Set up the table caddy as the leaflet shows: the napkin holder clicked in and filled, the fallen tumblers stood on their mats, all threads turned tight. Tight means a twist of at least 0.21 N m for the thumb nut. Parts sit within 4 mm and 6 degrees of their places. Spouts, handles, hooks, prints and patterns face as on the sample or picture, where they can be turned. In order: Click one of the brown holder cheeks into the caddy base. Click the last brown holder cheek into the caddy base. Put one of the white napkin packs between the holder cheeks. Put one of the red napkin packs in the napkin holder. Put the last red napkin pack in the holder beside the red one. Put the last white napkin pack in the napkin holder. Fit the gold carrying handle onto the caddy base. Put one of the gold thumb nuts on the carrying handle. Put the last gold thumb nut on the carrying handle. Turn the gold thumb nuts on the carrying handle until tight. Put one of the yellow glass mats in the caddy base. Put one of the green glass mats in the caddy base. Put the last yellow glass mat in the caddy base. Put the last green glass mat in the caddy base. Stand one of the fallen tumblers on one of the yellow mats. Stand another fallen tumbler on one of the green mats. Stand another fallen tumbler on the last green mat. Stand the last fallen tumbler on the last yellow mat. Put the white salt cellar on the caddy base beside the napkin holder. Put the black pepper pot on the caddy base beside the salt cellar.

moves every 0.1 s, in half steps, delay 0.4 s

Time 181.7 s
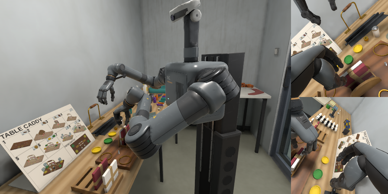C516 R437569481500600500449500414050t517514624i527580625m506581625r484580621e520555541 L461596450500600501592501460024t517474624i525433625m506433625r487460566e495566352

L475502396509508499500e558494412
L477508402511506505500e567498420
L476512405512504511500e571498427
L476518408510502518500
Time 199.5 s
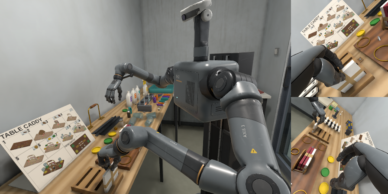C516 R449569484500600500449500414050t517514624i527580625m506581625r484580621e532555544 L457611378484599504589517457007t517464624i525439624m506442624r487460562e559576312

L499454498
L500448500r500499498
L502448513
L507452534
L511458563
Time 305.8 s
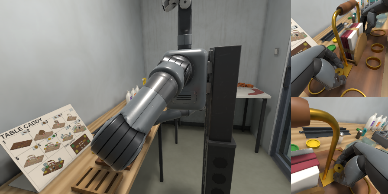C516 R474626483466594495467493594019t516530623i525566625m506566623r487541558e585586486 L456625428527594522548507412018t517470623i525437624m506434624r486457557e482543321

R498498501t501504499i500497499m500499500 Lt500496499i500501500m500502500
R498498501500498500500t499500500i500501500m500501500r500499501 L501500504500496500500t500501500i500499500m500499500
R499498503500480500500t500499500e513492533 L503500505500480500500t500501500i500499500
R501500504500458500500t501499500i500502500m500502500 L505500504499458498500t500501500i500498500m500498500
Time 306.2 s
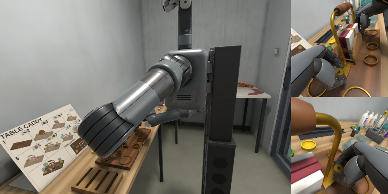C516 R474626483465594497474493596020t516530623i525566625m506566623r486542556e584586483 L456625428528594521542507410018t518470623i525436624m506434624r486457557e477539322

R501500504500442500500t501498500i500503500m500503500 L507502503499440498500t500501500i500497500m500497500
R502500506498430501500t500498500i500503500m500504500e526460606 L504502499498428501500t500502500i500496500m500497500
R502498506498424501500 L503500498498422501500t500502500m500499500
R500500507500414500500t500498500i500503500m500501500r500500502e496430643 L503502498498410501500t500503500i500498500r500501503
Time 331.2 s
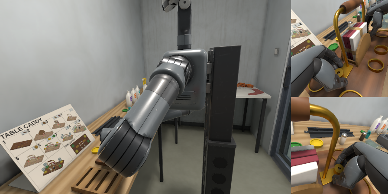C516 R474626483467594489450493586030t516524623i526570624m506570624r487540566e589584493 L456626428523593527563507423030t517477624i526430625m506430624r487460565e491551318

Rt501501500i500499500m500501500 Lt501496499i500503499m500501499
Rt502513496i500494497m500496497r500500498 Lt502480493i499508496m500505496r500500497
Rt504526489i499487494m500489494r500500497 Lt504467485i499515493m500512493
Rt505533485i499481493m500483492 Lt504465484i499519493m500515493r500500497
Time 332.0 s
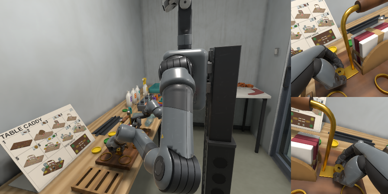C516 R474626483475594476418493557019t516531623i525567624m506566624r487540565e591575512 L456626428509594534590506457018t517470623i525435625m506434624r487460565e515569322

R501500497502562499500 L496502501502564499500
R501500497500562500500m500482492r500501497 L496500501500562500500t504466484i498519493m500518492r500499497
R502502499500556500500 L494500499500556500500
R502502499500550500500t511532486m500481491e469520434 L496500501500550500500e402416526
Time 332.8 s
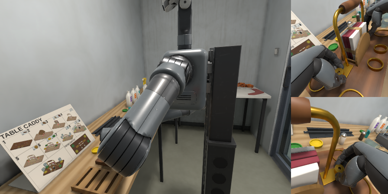C516 R474626482466594492460493592017t511532622i525565624m506566625r487541558e587585486 L456626428525594524554507416016t517469623i525438624m506435624r487459558e484546320

Rt512526490i499485495m500483493 L496500498t502471489i499514495m500514495
Rt504510498i499494499m500494498 Lt501489497i500506498m500506498
R501502502t499500500i500501500m500501500 Lt500501500i500499500m500499500
R501502502t499499500m500501500 Lt500501500
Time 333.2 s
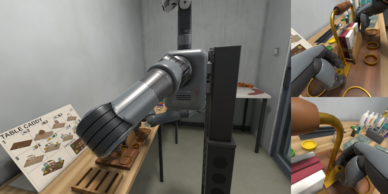C516 R474626482465594497474493596017t510532622i525565624m506567625r487542557e584586482 L456626428528594520542507410016t517469623i525438624m506435624r487458557e477539323

Rt500499500i500501500m500502500 Lt500501500i500499500m500498500
Rt500498500i500502500m500502500 Lt500501500i500498500m500498500
Rt500496500i500504500m500504500 Lt499505500i500495500m500495500r500500501
Rt500496499m500502499 Lt499506500i501494500r500501505
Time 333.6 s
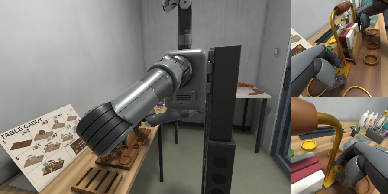C516 R474626483465594497474493596019t511531622i525567625m506567625r486542556e584586482 L455625428528594520542507409019t518471623i525436625m506434624r486458557e477539323

Rt501496500i500501500m500501500r500499502 Li500496500m500498500r500501505
Rt504497501i500499500r500499505 Lt499501500r500501505
R500500500500498500500t505498501r500498506 L501500502500498500500r500501505
R499500503500480500500t504499501r500498506 L503500501500480500500t500499500r500501504
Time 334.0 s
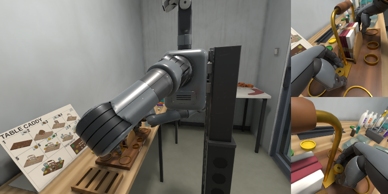C516 R474626483465594498475493596027t510527622i526570625m506571625r486542556e585586481 L455626428528594520542507409027t518475624i525432625m506430624r487458557e477539323

R499498503500458500500t503499501r500499505 L504500499500460500500r500500503
R502498503500448500500r500500504 L505500497500448500500
R504498502500446500500t501501500i500498500m500497500e524472581 L502498496500444500500t500498500i500502500m500501500r500500501
R502500503500462500500t501507500i499493500m500492500 L499500496500460500500t500493500i499508500m500507500
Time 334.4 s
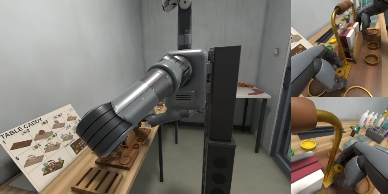C516 R474626483465594497472493596030t514524623i526570625m506571625r487541562e585586482 L455626428528594521544507410031t517477624i526429625m506429624r487460564e477539323

Rt500512500i499488500m500487500 L498502497501482502500t500488500i499513500m500511500
Rt500508500i500498500m500494500 L497502499t500489500i499506500m500508501
R499502496500500500500t501509497i500495498m500497497r500500499 Lt501495498i500503498m500501498
Rt503524490i499489495m500492494r500500497 Lt502480492i499509495m500506495r500500497
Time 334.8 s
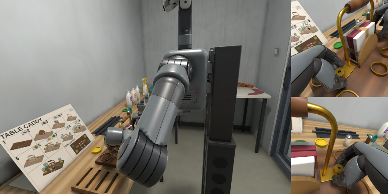C516 R474626483469594485440493579029t517524624i526569625m506569625r487540566e590582495 L456625427520594529572506431029t517476624i526430625m506430624r487460566e496555318

Rt505534484i498481493m500484491 Lt504468485i499517493m500514492
Rt505531485r500500497 Lt504466484i498519493m500516493r500500497
R499498498500502500500t505533485i498478492m500482492r500500497 Lt504466485i498520493m500517493r500500497
R499500498500520500500r500500497 L498500501500518500500r500500497
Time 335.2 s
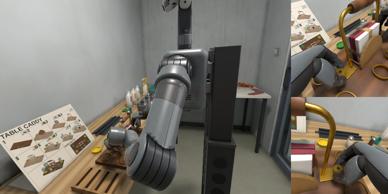C516 R474626483469594484437492578019t517530624i525567625m506565625r487540566e591581499 L455625428518594530575507434020t517471624i525435625m506434625r487460567e501558318

R499500498500540500500r500500497 L498500504500542500500r500500497
R499500496500552500500 L497500502500554500500t505468486i499518494m500516494r500500497
R501500497500554500500t508533485r500501497e470522428 L497502502501554497500t504474490i499514495m500513495e394414526
R502500499500540500500 L498500501500538500500t504471488i499516495m500514495r500499497
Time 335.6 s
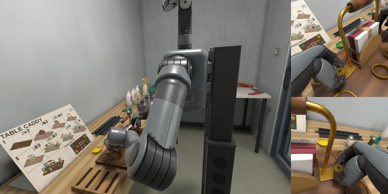C516 R474626483469594485439493579017t516531623i525566625m506564624r487540562e591581498 L456626428518594530574507433017t517469623i525436624m506434623r487460562e501558318

Rt513532486i498480493m500479490 L500500500500518500500t504467486i499518494m500515494
Ri498481493r500501499 L500500500t504466484i498519493m500516493
Lr500499499
Rt515532486r500501499 Lt503468486i499518493m500515494
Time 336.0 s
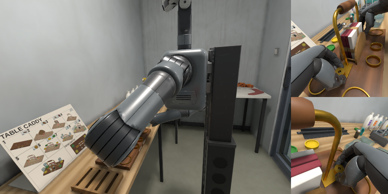C516 R474626483465594496470493595016t510532622i525565624m506566625r487541558e586585484 L455626427528594522545507411017t517470623i525436625m506435624r487460559e481543321

Lt501484495i499509497m500508497
Rt516533485 Lt500501500i500500501m500501500r500501501
Lt500501500i500499500m500499500
Lt500501500i500498500m500498500
R501502502500504500500 Lt500501500m500498500
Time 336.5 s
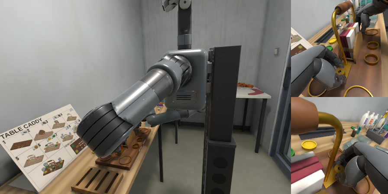C516 R474626483465594497473493596016t510532622i525565625m506566625r487542557e585586482 L455626427529594520542507409017t517470623i525436625m506435624r487458557e477539322

Rt516533485 Lt500502500i500497500m500497500
Lt500505500i500495500m500494500r500501504
Lm500495500r500501505
Li500498499m500499500r500501506
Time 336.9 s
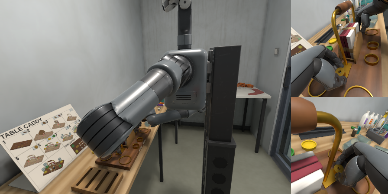C516 R474626483465594497473493596017t512532622i525565625m506565625r486542557e585586482 L455626427529594520542507409022t518472623i525434625m506433624r487459557e477539322

Rt516534484i498480492m500481490 Lt499501500r500500505
L501500502500486500500r500500504
L503500501500466500500
L506500498500452500500
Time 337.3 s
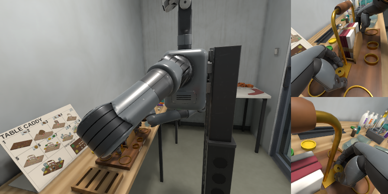C516 R474626483466594498473493596017t513531622i525565625m506564625r486542557e585586482 L455626427529594520542507409032t517477623i526429625m506427624r487460562e477539322

L503500498500444500500i500500501m500501501
R497500499 L499500496498452501500t500496501i500503501m500504501
R497500499 L498500497498474501500t500490500i499509500m500509500
L497500499t500488500i499513500m500512500
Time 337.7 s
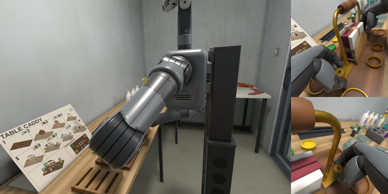C516 R474626483466594497473493596017t514531623i525565625m506564624r486542557e585586482 L455626428526594524555507417031t517477623i526429624m506429624r487460566e483545320

Lt501497499i500502499m500501499
Lt502485495i500506497m500506496r500499498
L501504497500500500500t504471488i499512495m500512493r500500497
Lt504466484i499517494m500516492r500500497
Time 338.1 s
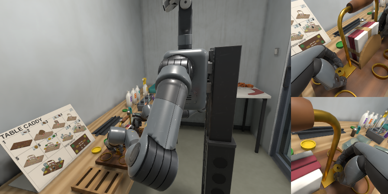C516 R474626483466594498473493596017t515531623i525566625m506563624r486542557e585586482 L456625428518594530575506434021t516472624i525434625m506434625r487460566e501559318

L497500499t502473489i499514495m500514494r500500497
Rt515534484i498479492m500483492 L497500502500510500500t502476490m500513494r500500497
L497500502500534500500t503472488i499515495m500515494r500500497
L497500502502550499500t502475490i499512496m500513495r500500497
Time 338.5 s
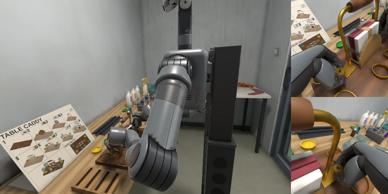C516 R474626483466594498473493596017t515531623i525566625m506563624r486542557e585586482 L456626427518594530575507434018t518469623i525435624m506434624r487460564e502559318

L497500502502554499500t503472488i499514495m500514494
L497500502500546500500t504468486i499516495m500516493r500499498e413428525
L497498502500526500500r500499498
L498498501
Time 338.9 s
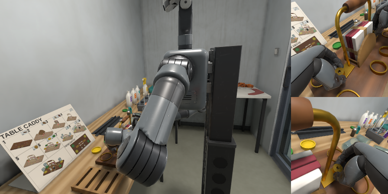C516 R475626483466594498473493596017t516531623i525566625m506563624r486542557e585586482 L456626428522594526564507423017t517469623i525435624m506435624r487460560e495555318

Rt514535483i498478491m500486493 Li499516494r500499499
hold
hold
hold
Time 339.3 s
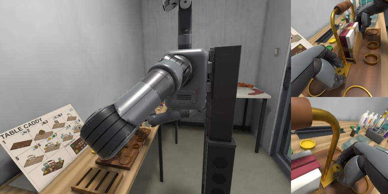C516 R475626483466594498473493596016t517531623i525566625m506561623r486542557e585586482 L455626427528594520542507410017t517469623i525436624m506435624r487459558e478540322

L497500499
Ri498477491m500487494 L496500501
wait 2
Lt502478492i499510497m500510496
Lt500495498i500502499m500503499
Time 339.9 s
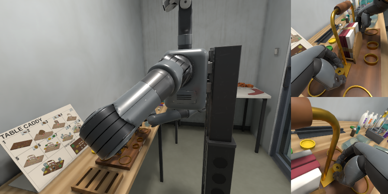C516 R475626483466594498473493596016t517531623i525567625m506561623r486542557e585586482 L455626427528594520542507410017t517469623i525436624m506435624r487458557e478540322

Lt500501500i500499500m500499500
Lt500501500i500499500m500499500
Lt500501500i500498500m500498500
Lt500501500i500498500m500497500
Lt500502500i500496500m500496500
Lt500502500i500498500m500499500
hold
Rt512534484i498476491m500488495 Lt500502500r500501502
L499502498500494500500i500499500m500499500r500501505
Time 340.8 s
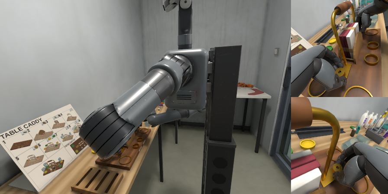C516 R475626483466594498473493596016t518531623i525567625m506561623r486542557e585586482 L455625427528594520542507409024t517474623i525433624m506432624r487458557e478540322

L500502500500476500500r500501505
L503502501499456498500r500501506
L502500499500446500500r500501505
L499500496500446500500t500498500i500502500m500502500r500500504
L497500495500464500500t500493500i499507500m500507500r500500502
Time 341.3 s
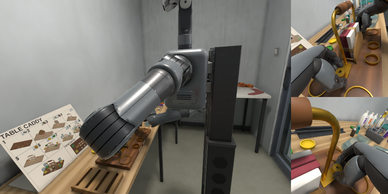C516 R475626483466594498473493596016t517531623i525566625m506560623r486542557e585586482 L455625427528594521543507410028t517476623i526431624m506431624r487459559e479541322

Lt500489500i499510500m500511500
Lt500490500i500503500m500510500
Lt501493498i500503499m500502499r500500499
Lt502478492i499509496m500507495r500500497
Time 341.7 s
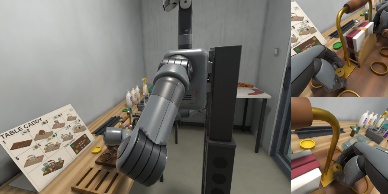C516 R475626483466594498474493596016t517531623i525567625m506561623r486542557e585586482 L455625428520594529571506430029t517476623i526430624m506430624r487460566e498557318

Lt504466484i499517493m500514491
Lt503472488i499515495m500512494r500500497
L497502499500504500500t504471487i499516495m500513494r500500497
L497502502500524500500t504468485i499517494m500515493r500500497
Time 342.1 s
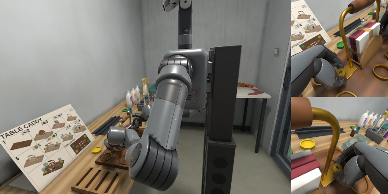C516 R475626483466594498474493596016t517531623i525567625m506561623r486542557e585586482 L455625428518594530575507434020t517472624i525434625m506436625r487460566e502559319

L498502504502544499500t504468486r500500497
L496502505502554499500t504469486r500500497
L498502504502552499500
L497500502500534500500m500514494r500499498
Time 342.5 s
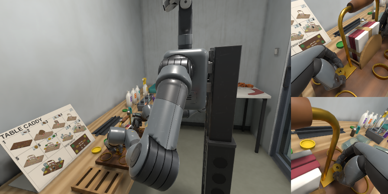C516 R475626483466594498474493596016t517531623i525567625m506561623r486542557e585586482 L455625427518594530575507434018t517469623i525435624m506436624r487460563e501559318

L499500503500514500500
Rm500489496
Lr500499499
Lt500473488i499514495m500512495
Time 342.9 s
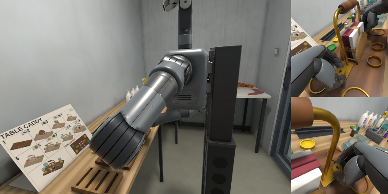C516 R475626483466594498474492596016t517531623i525567625m506561623r486542557e585586482 L455626427527594522547507412017t518469623i525435624m506436623r487460559e481542321

Lt500488496i500506498m500505498
Lt500501500i500499500m500499500r500501501
Lt500501500i500499500
Lt500501500i500498500m500498500
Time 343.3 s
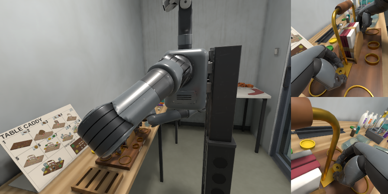C516 R475626483466594498474492596016t517531623i525567625m506560624r486542557e585586482 L455626427528594520542507410017t519469623i525435624m506436623r487458557e477539322

Lt500501500i500498500m500498500
Lt500502500i500497500m500497500
Lt500502500i500499500m500497500
Lm500498500
L500502500499484498500t499503500r500500504
L502502499499462498500t498502501i500499501m500499501r500501506
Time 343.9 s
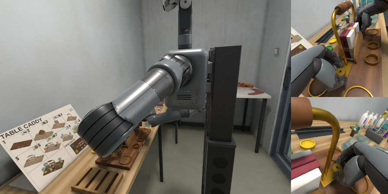C516 R475626483466594498474493596016t517531623i525567625m506560624r486542557e585586482 L455625427528594520542507410023t519473623i525432624m506433623r487459558e477539322

L504500495500450500500t498502501r500501506
L501500494501444502500m500499501r500500505
L497502495501456502500t499495500i499505500m500505501
L495502496500478500500t499489500i499511500m500511501
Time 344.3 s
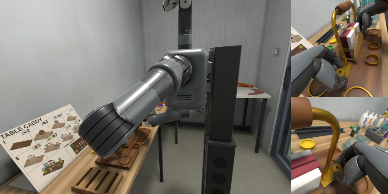C516 R475626483466594498474493596016t517531623i525566625m506560624r486542557e585586482 L455625428528594521546507411027t519475623i526431624m506431623r487459559e479541322

Li499509500m500509500
L497502499500498500500t501492497i500504498m500502497r500500499
Lt503477491i499509495m500507494r500500497
Lt505465484i499516493m500514492
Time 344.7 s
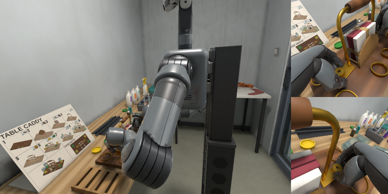C516 R475626483466594498474492596016t517531623i525567625m506560624r486542557e585586482 L456625427519594530573507432028t517476624i526431625m506431625r487460566e500557318

L498500501500516500500i499518493m500515493r500500497
L498500504500538500500t505466485i498520493m500517493r500500497
Rt511534484i498475490m500490496 L496500505500552500500i498521493
L498500504502554499500r500500497e391412521
